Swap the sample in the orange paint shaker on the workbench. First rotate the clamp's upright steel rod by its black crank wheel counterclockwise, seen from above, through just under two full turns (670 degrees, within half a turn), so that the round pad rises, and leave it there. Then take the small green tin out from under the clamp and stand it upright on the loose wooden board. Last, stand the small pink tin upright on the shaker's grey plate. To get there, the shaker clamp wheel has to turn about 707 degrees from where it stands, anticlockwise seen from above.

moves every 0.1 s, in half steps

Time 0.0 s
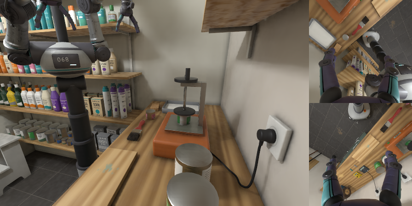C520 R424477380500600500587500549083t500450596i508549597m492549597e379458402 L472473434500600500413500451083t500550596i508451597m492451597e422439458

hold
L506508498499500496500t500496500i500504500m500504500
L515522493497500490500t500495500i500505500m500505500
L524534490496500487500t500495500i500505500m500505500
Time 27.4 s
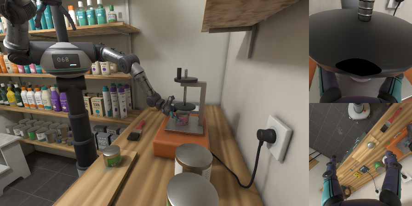C520 R424477380500600500587500549083t500450596i508549597m492549597e379459402 L534570407580534450447500415069t500542595i508462597m492462597e469511440

Lt500497501
Lt500497501
L496498501t500499500i500499500m500499500
L477492513t500503500i500495500m500496500
L453484529t500507500i500492500m500492500e493452479
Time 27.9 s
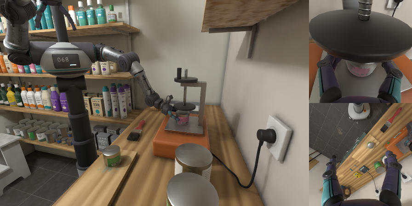C520 R424477380500600500587500549083t500450596i508549597m492549597e379459402 L531569409580534450447500415071t500542596i508459597m492460597e469508439

L430476545t500508500i500492500m500492500
L418470553t500505500
L414470554
L416472553
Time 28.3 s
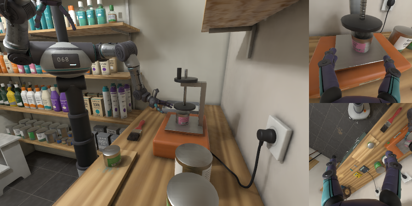C520 R424477380500600500587500549083t500450596i508549597m492549597e379458402 L514563420580534450447500415083t500548596i508453597m492453597e468496436

L430476545
L449482533e491486492
L472492517
hold
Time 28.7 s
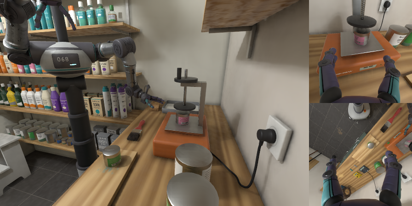C520 R424477380500600500587500549083t500450596i508549597m492549597e379458402 L504560425580534450447500415083t500548596i508453597m492453597e466492434

L498500501
hold
hold
hold
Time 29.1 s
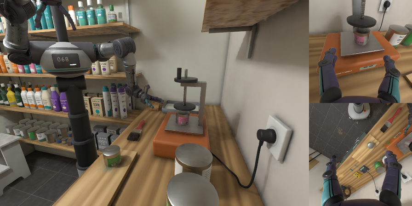C520 R424477380500600500587500549083t500450596i508549597m492549597e379458402 L504560426580534450447500415083t500548596i508453597m492453597e466492434

hold
hold
hold
hold
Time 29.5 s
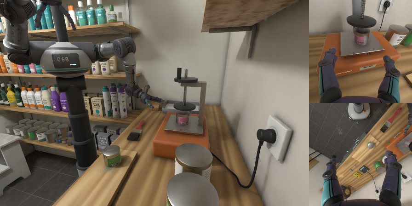C520 R424477380500600500587500549083t500450596i508549597m492549597e379458402 L504560425580534450447500415083t500548596i508453597m492453597e466492434

done
